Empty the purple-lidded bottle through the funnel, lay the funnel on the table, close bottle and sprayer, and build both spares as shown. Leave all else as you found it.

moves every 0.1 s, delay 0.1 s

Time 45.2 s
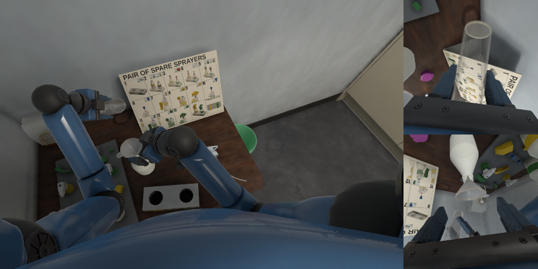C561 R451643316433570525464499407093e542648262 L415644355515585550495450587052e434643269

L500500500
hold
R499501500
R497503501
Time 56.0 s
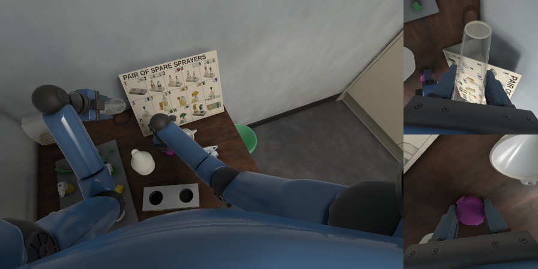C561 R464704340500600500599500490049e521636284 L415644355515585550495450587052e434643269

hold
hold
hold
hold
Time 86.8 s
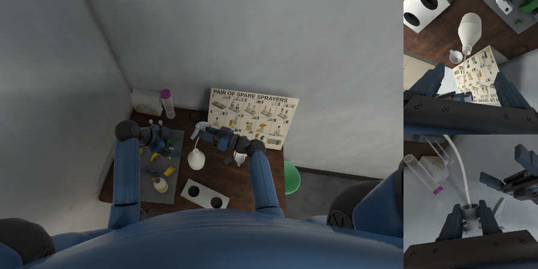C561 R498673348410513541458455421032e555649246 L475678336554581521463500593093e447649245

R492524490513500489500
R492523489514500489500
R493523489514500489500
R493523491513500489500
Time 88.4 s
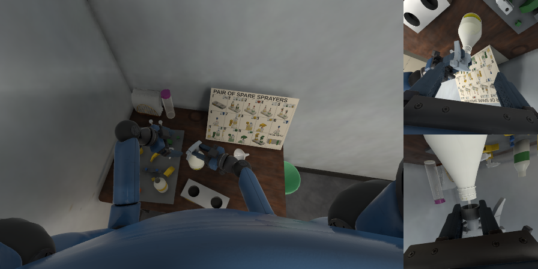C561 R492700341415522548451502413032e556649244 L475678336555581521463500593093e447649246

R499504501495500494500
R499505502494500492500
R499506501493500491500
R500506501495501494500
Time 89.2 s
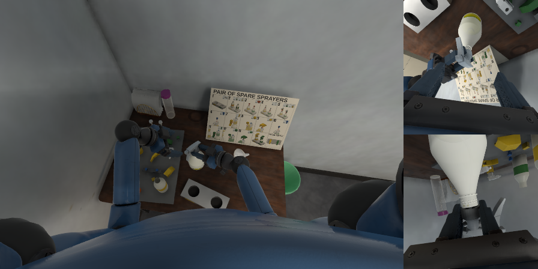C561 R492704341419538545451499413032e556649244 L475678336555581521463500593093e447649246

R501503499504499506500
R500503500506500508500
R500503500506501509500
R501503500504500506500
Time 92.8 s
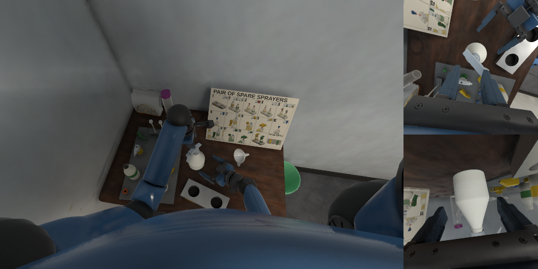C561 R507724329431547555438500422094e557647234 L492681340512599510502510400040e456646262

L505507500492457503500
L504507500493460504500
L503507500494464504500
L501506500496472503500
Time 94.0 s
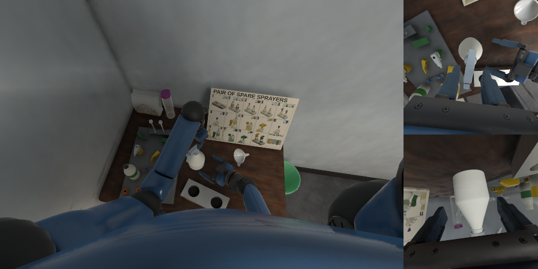C561 R507724330431547555438500422094e557647235 L494686340500600500578500438040e461643269

R486510510 L500504500
R483512514 L499509500500501500500
R481512515 L499513500
R481512515 L499516500500501500500
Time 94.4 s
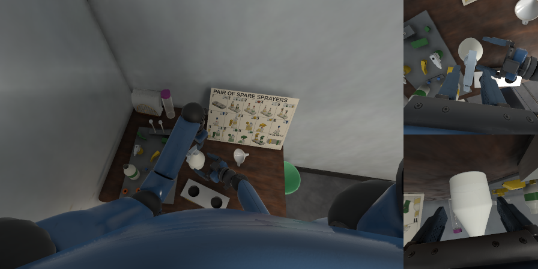C561 R500728335431547555438500422094e557649243 L494688340500600500578500437040e460644269

R482512514 L499517500
R485510511 L499515499
R489508508 L500511499
R493505505 L500506500
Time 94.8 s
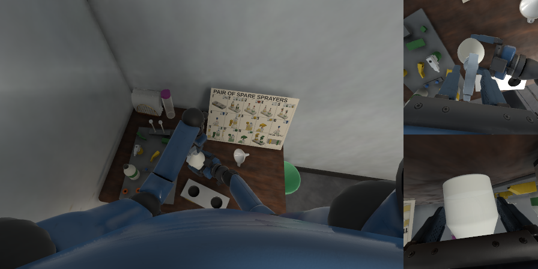C561 R493733340431547555438500422094e554649254 L494695339500600500577500436040e460644267

R497502503 L500503500
R499501501
hold
hold
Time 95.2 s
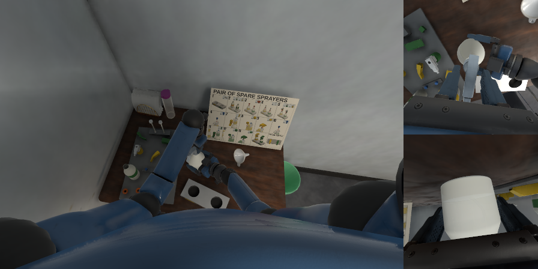C561 R491734342431547555438500422094e552649258 L494697340500600500577500436040e460644267

R500499500500500500460 L500500500500500500460
R500500500500500500460
R500500500500500500460
hold
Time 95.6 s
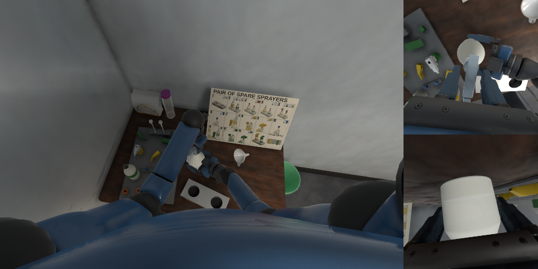C561 R491734342431547555438500422094e552649258 L494697340500600500577500436039e460644267

hold
hold
hold
R500500500500500500490
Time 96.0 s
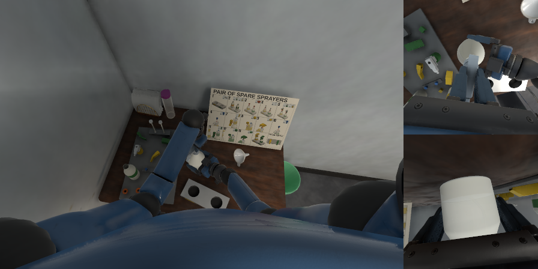C561 R491734342431547555438500422091e552649258 L494697340500600500577500436018e460644267

R500500500500500500490
R500500500500500500490
hold
hold
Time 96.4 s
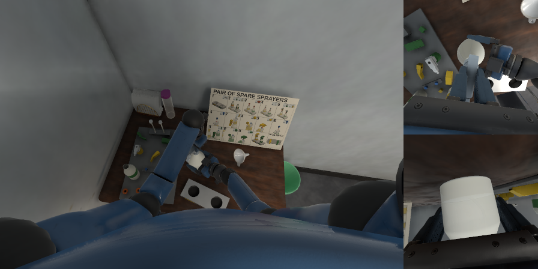C561 R491734342431547555438500422091e552649258 L494697340500600500577500436018e460644267

hold
hold
hold
L500500500500506500500
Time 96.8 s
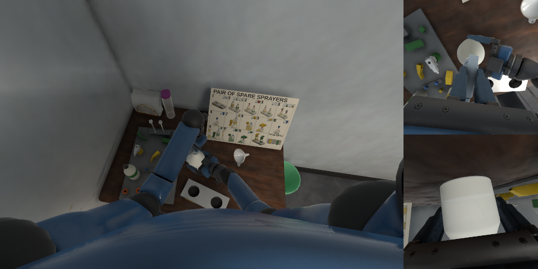C561 R491734342431547555438500422091e552649258 L494697340500600500577500436018e460644267

R500500500500499500500 L500500500500514500500
R500500500500498500500 L500500499500526500500
R500500499500497500500 L500500499500537500500
R500500499499496500500 L500500499500546500500
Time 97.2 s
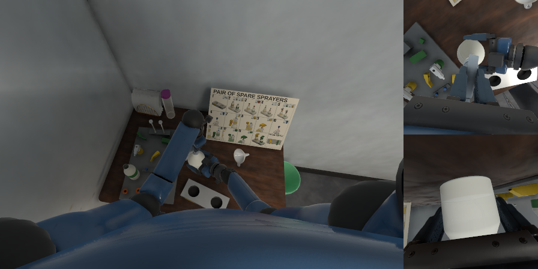C561 R491734342430547554439500421091e552649259 L494697340500600501555500417018e460644267

R500500499499496500500 L500500500500552500500
R500500500500496500500 L500500500500554501500
R500500500500496500500 L500500500500555501500
R500500499500495500500 L499500500500555500500
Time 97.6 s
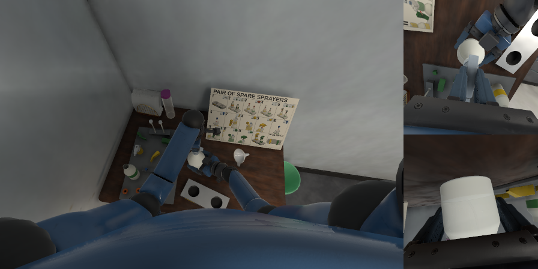C561 R491734341427547549444500417091e552649260 L494697340500600500481500402018e460644267

R500500499500495500500 L499500499500555500500
R500500499500496500500 L499500499500555501500
R500500499500496500500 L499500499500555501500
R500500499499495500500 L499500500500555501500
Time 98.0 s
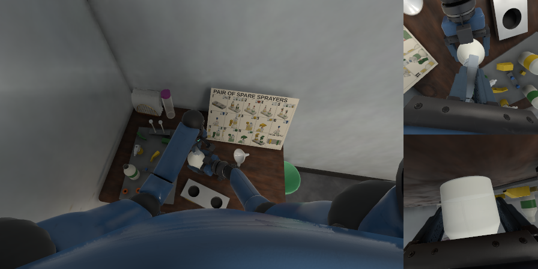C561 R491734341424547545450500414091e551648262 L494697339501600500414501448018e460644267

R500500499499495500500 L500500500500555501500
R500500500500495500500 L500500500500555501500
R500500500500495500500 L499500500500555500500
R500500499500495500500 L499500500500556500500
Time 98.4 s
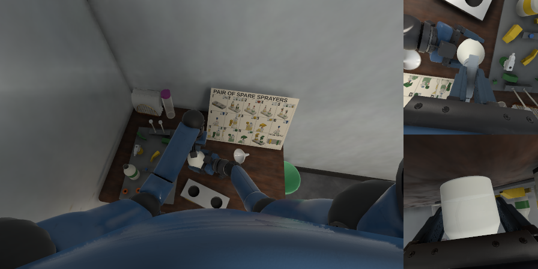C561 R491734341421547539456500410091e551648265 L494697339500600500404500529018e460644267

R500500499500495500500 L500500500500556500500
R500500499500495500500 L500500500500555501500
R500500499500495500500 L500500500500555500500
R500500499500495500500 L500500500500555500500
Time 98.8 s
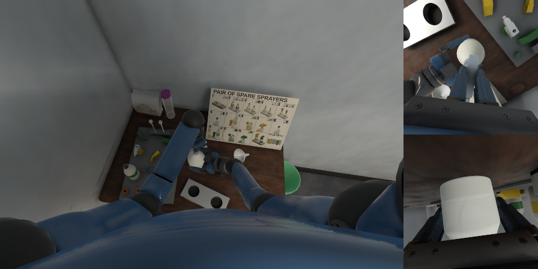C561 R491734341418547533463500407091e551647269 L494697339500600500457500590018e460644267

R500500500500495500500 L500500500500555500500
R500500500500495500500 L500500500500555500500
R500500500500496500500 L500500500500555500500
R500500499500496500500 L500500500500555500500
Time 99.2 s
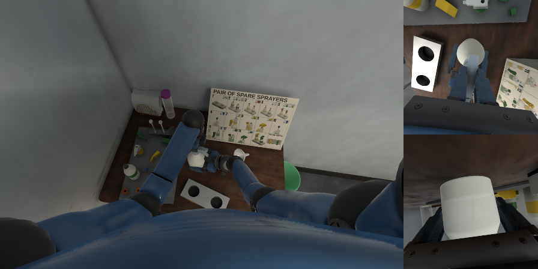C561 R491734341416547527470500405091e550647273 L494697340500600500538500592018e460644267

R500500499500496500500 L500500500500555500500
R500500499500496500500 L500500500500555500500
R500500500500496500500 L500500500500554500500
R500500500500497500500 L500500500500549500500
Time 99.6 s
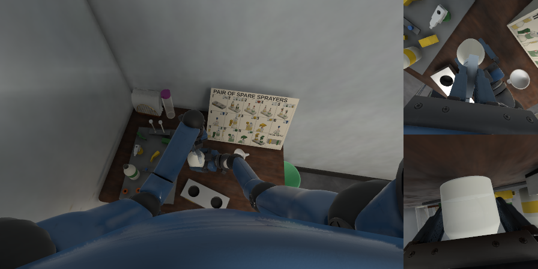C561 R490734340414547521476500403091e550645277 L494698340500600500597500524018e460644267

R500500500500498500500 L500500500500542500500
R500500500500498500500 L500500499500531500500
L500500499500519500500
L500500500500509500500
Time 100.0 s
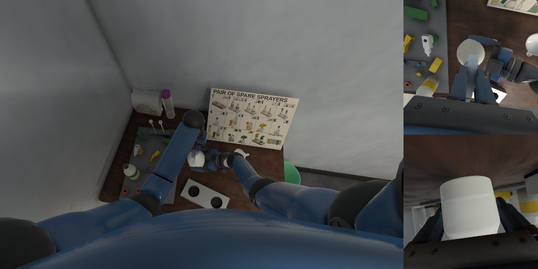C561 R490734340414547519478500402091e550645279 L494698340500600500598500479018e460644267

hold
hold
L500500499500500500522
hold
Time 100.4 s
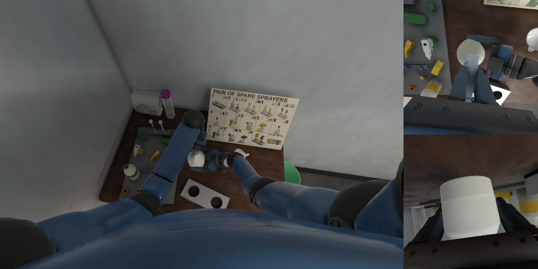C561 R490734340414547519478500402091e550645279 L494698340500600500597500475018e460644267

hold
L500500500
hold
hold
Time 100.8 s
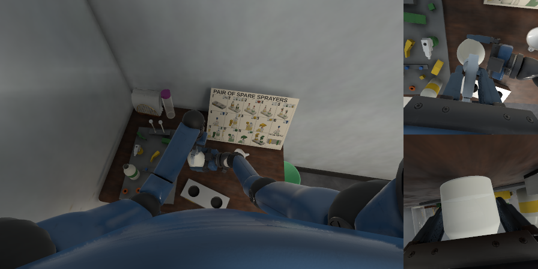C561 R490734340414547519478500402091e550645280 L494698340500600500597500475038e460644267

L500499500
L500497500
L500494500
L500490500500497500500
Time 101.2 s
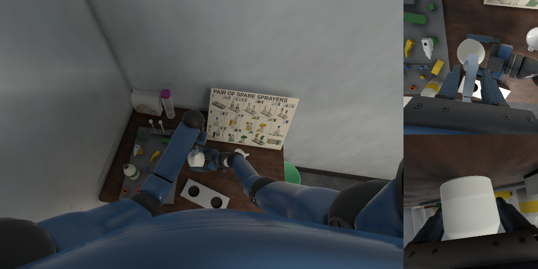C561 R490734340414547519478500402091e550645280 L494696340500600500597500475040e460644267

R500500500500502500500 L500488500500491500500
R500499500500505500500 L500488500500481500500
R500500500500509500500 L500490500500470500500
R501500502500513500500 L500494500500457500500
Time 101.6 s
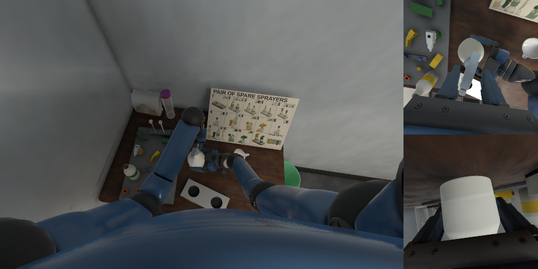C561 R490734340415547524473500404091e550646277 L494692339500600500600500496040e460644267

R501500502500516500500 L500498500500448500500
R501500501500516500500 L500500500499444500500
R501500500500514500500 L500500500500442500500
R501500501500510500500 L500500500500442500500
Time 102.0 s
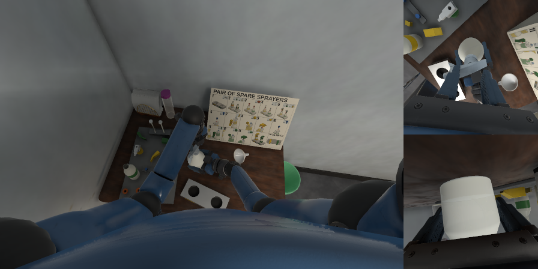C561 R491734341422547542452500412091e551648266 L494691340500600500574500568040e460644268

R501500500500506500500 L500500500500442500500
R500500500500503500500 L499500500500442500500
L500500500500442500500
L500500499500442500500
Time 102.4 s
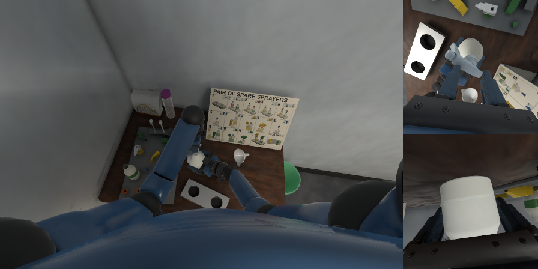C561 R491734341426547548445500416091e551649261 L494691340500600500494500600040e460644268

L500499499500442500500
L500499500500442500500
L500500500500442500500
L500500500500442500500
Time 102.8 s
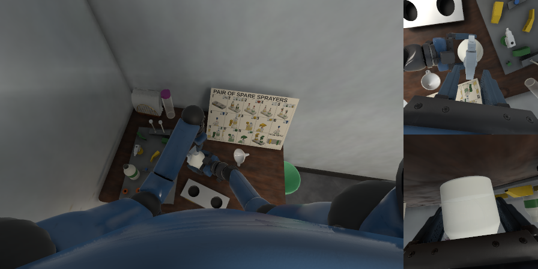C561 R491734341426547548445500416091e551649261 L494691339500600500419500559040e460644268

L500500500500442500500
L501500500500442499500
L501500500500442499500
L500500500500442500500
